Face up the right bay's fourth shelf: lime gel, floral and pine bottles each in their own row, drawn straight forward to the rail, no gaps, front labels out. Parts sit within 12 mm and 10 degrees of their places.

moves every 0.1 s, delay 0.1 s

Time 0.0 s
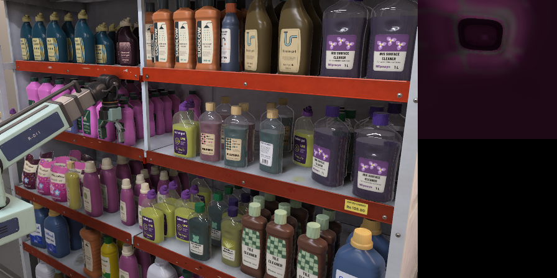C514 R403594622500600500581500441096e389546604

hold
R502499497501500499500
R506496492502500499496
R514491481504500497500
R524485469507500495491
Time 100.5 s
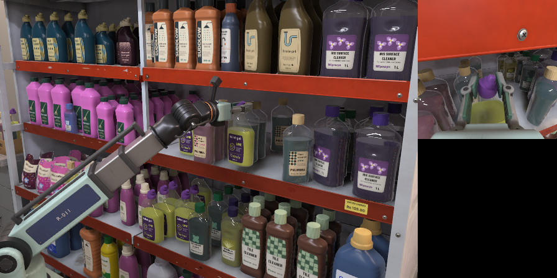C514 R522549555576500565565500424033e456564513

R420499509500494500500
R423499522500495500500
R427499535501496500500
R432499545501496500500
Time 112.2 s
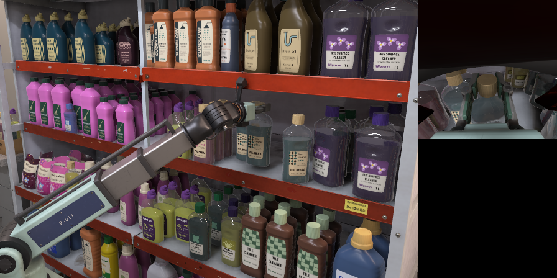C514 R540551564567500574574500433032e481564518

R463498525500506500500
R474499527500505500500
R485502523500504499500
R492505517
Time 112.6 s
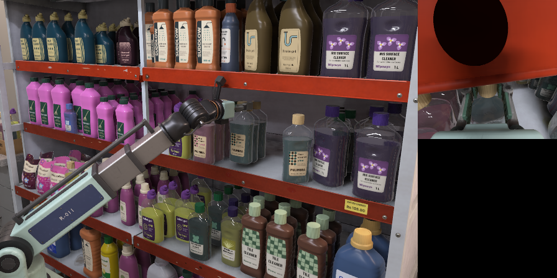C514 R529551573572501569569500428032e468564527

R496509509
R498510504
R499508501
hold
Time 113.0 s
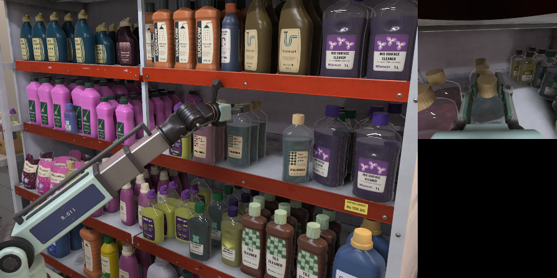C514 R528554575573500569569500427032e467568530

hold
hold
R500500500500500501525
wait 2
R499500500500500500500
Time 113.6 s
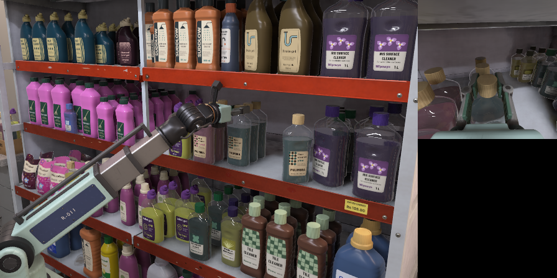C514 R528554575573500569569500427042e467568530

hold
hold
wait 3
R500499500
R498499497
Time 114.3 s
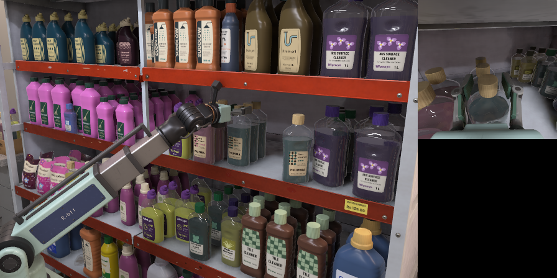C514 R528554575573500569569500427057e467568530

R493500492500499500500
R486501482500497500500
R479501469500494500500
R481500457500492500500
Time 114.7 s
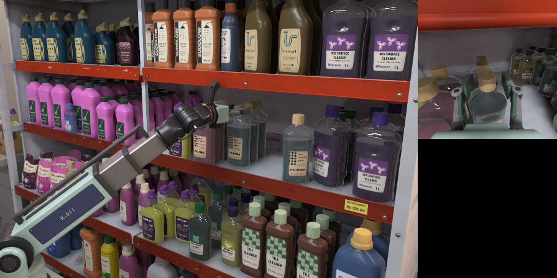C514 R524554570571500571571500429057e464568524

R490500449500490500500
R506500445500489500500
R524499440500488500500
R540499439500488500500
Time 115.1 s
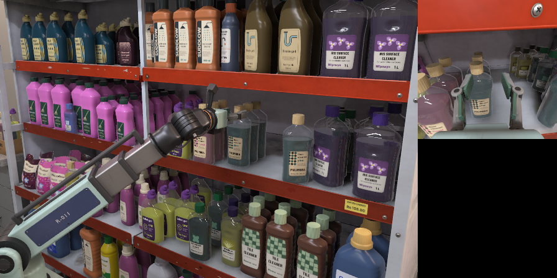C514 R524554551561501579579500439057e469568504

R551499440500488500500
R557500445500488500500
R562500449500488500500
R562500456500489500500
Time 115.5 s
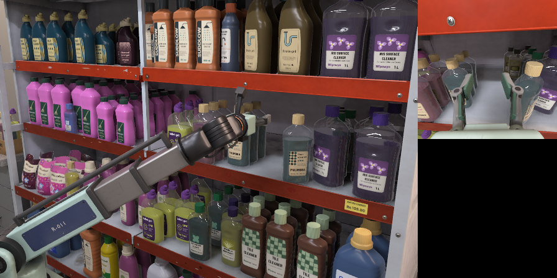C514 R543554532549501587587500451057e493566484

R559500465500490500500
R549500475500491500500
R536500485500494500500
R522500491500496500500
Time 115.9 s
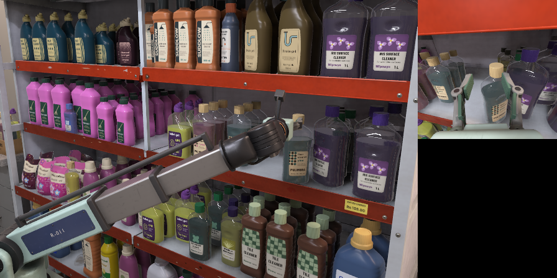C514 R561554521539500592592500461057e517565472

hold
hold
hold
hold
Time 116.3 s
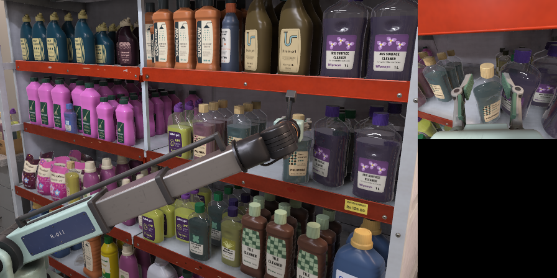C514 R563554520537500593593500463057e520565471

hold
hold
R501500501
hold
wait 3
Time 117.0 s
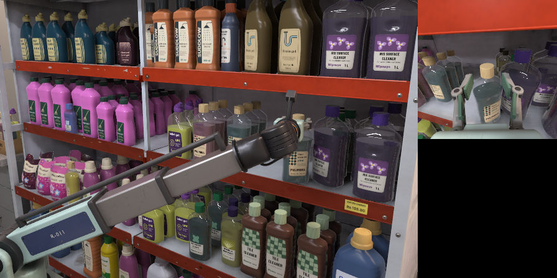C514 R564554521537500593593500463057e520565471

R503500507
R506500516
R510500525
R512500530
R511500528
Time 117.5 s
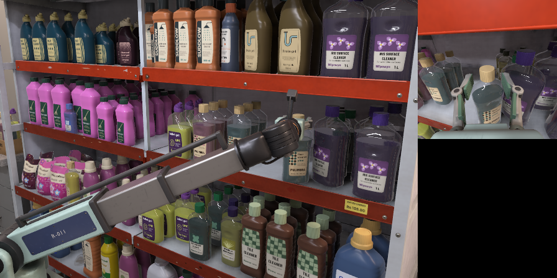C514 R566554526537500593593500463057e523565477

R509500522
R505500512
R502500505
hold
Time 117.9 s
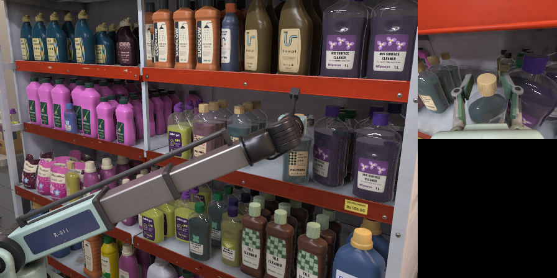C514 R569554533537500593593500463057e525565482

R500500500501500500460
R500500500501500500460
R500500500500500500460
R500500500500500500460
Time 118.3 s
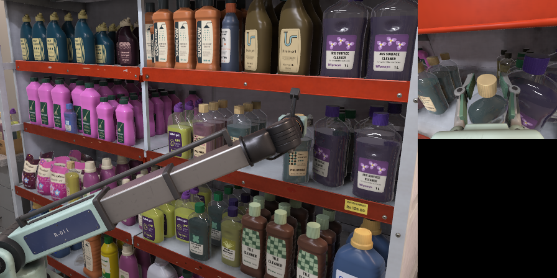C514 R569554533537500593593501463032e525565482

hold
hold
R500498500
R500488500
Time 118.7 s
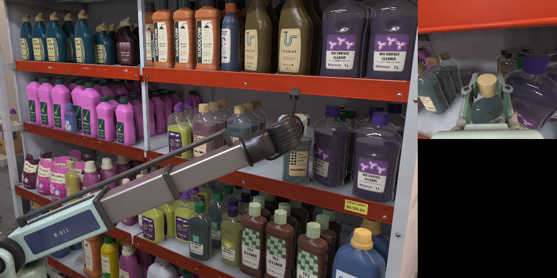C514 R569554533537500593593500463031e525565482

R500478500
R499478500
R499486500
R500495500
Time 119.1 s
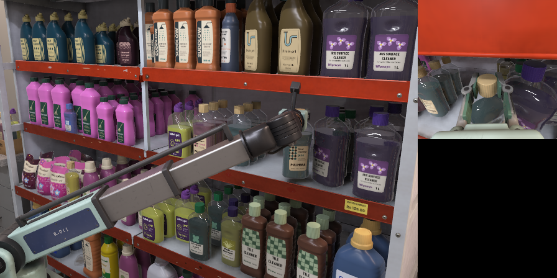C514 R569549533537500593593501463031e525560482

hold
hold
hold
hold
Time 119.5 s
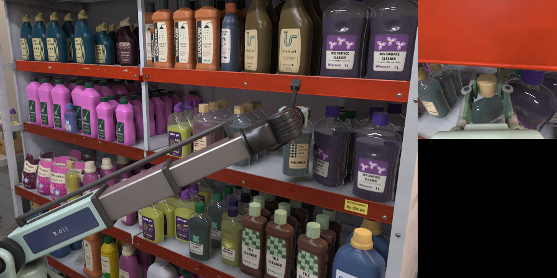C514 R569549533537500593593501463031e525559482

hold
R494498501500502499500
R487497503500505499500
R474496507500509500500
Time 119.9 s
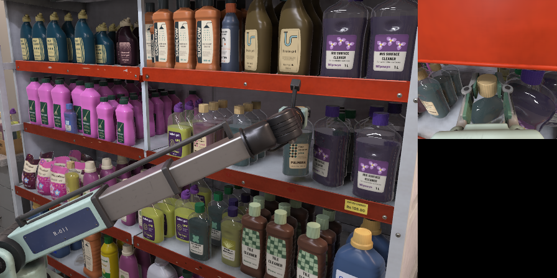C514 R568548534538500592592500462031e523559483

R462497511500513500500
R451498515500517500500
R443499518500519500500
R440499520500521500500
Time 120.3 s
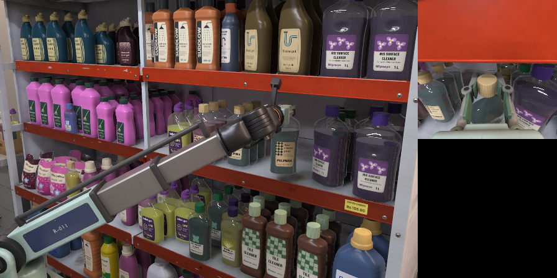C514 R555548538553500585585500447031e499560492

R439499522500521500500
R442499526500521500500
R445499529501521500500
R454499533501520500500
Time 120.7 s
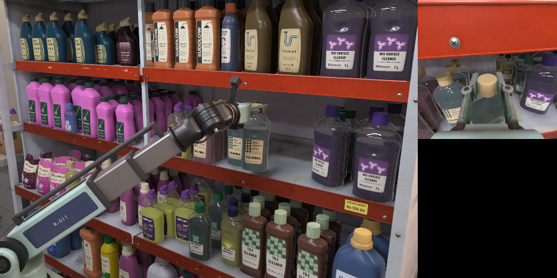C514 R534548546573501569569500427031e469562507

R463498535501517500500
R474498533500513499500
R483498530500510499500
R490500523500507499500
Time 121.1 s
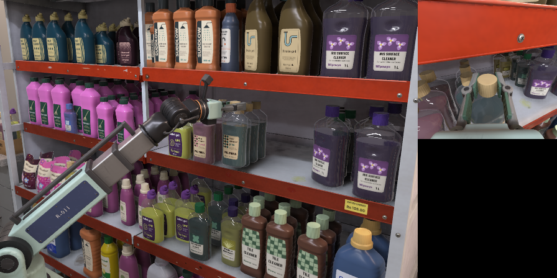C514 R522548558585500553553500415031e454563524

R495502516500504500500
R498508508500502500500
R499514503
R500516501
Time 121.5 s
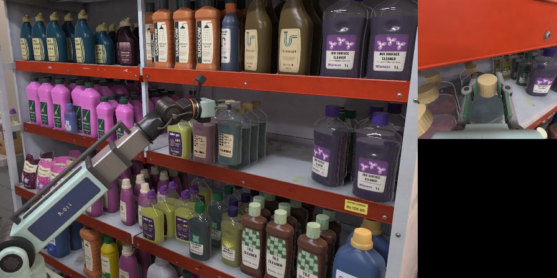C514 R520550563587500549549500413031e452566529

R500514500
R500508500
hold
hold
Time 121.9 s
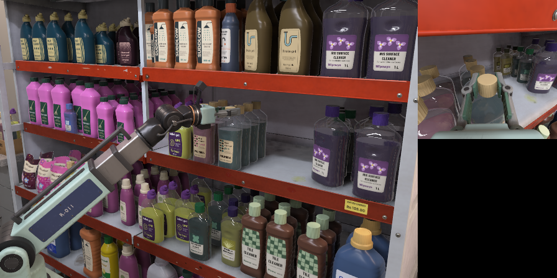C514 R520554563587500549549500413031e452569529

hold
R499501500500500500525
hold
R500500500
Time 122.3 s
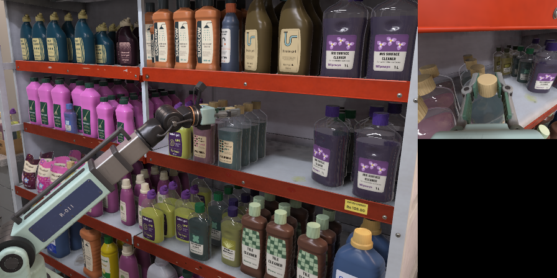C514 R520554563587500549549500413033e451569529

hold
hold
hold
hold
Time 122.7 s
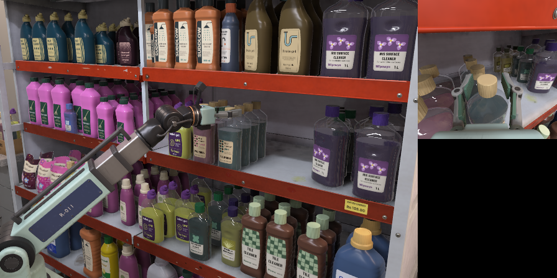C514 R520554563587500549549500413057e452569529

hold
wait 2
R497500498
R493500496
R484501489
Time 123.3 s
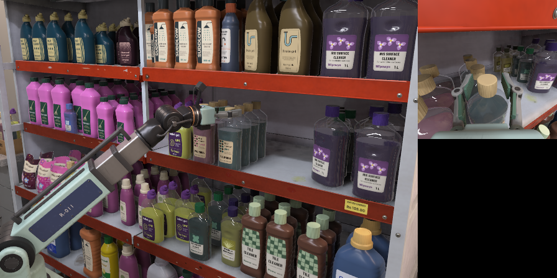C514 R520554563587500549549500413057e451569528

R473501482
R464500471
R458500461
R461500455
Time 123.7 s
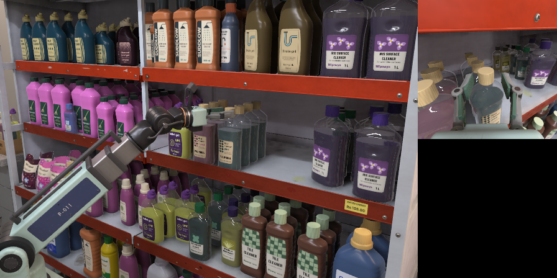C514 R510555556587500549549500413057e440571520

R468500455
R478500463
R486500473
R492500484
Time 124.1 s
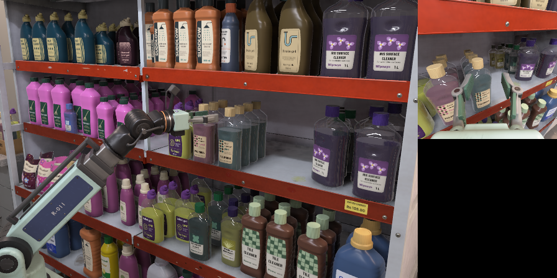C514 R499555541587500549549500413057e432572509

R497500492
hold
hold
hold
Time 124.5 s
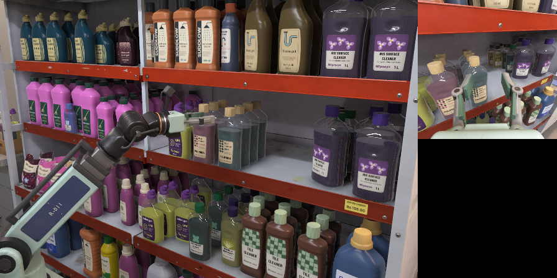C514 R498555538587500549549500413057e431572507

hold
hold
hold
hold
